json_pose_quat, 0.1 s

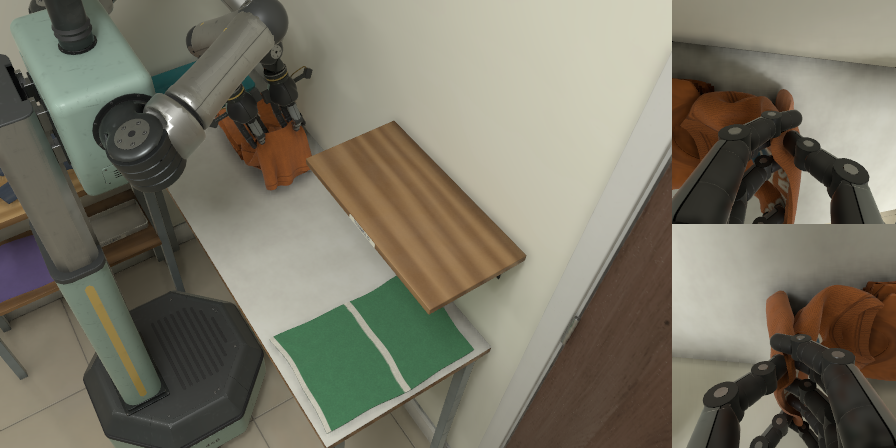R 417 69 923, 27 -21 -94, 3 98 -21, 1, tips 0 -5 143, 23 -3 144, 0 14 148, -23 3 146. L 520 72 921, 15 -22 -96, 0 -98 22, 4, tips 0 8 144, 23 6 143, 0 -14 147, -23 0 146. Base. Camera -76 -1093 2130, 33 53 -78, 85 -52 1
{"right": {"position": [0.417, 0.069, 0.923], "rotation": [0.136, 0.000, 0.985, -0.109], "gripper": 0.001, "thumb": [0.000, -0.005, 0.143], "index": [0.023, -0.003, 0.144], "middle": [0.000, 0.014, 0.148], "ring": [-0.023, 0.003, 0.146]}, "left": {"position": [0.520, 0.072, 0.921], "rotation": [0.111, 0.991, 0.007, 0.075], "gripper": 0.004, "thumb": [0.000, 0.008, 0.144], "index": [0.023, 0.006, 0.143], "middle": [0.000, -0.014, 0.147], "ring": [-0.023, 0.000, 0.146]}, "base": [0.000, 0.000, 0.000]}

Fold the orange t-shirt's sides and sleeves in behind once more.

{"right": {"position": [0.417, 0.070, 0.915], "rotation": [0.134, 0.000, 0.985, -0.113], "gripper": 0.000, "thumb": [0.000, 0.005, 0.138], "middle": [0.000, 0.003, 0.144], "ring": [-0.023, -0.001, 0.144]}, "left": {"position": [0.521, 0.073, 0.912], "rotation": [0.114, 0.991, 0.007, 0.073], "gripper": 0.000, "thumb": [0.000, -0.002, 0.139], "index": [0.023, 0.007, 0.143], "middle": [0.000, -0.004, 0.144], "ring": [-0.023, 0.003, 0.144]}}
